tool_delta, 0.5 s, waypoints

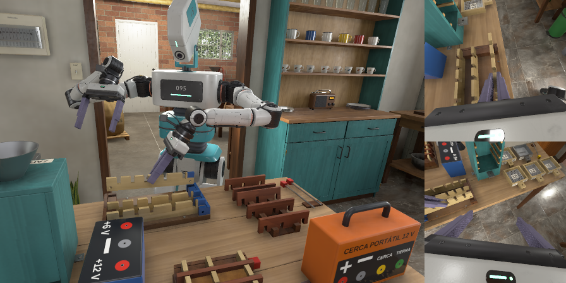R -419 255 914, -12 82 -56, -98 0 21, 128. L -190 395 791, -55 81 -19, -33 0 94, 9. Base. Camera 486, 1 31 95, 100 -4 0

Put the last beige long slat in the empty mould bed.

R500500500 L494500506500500500491 B500500500
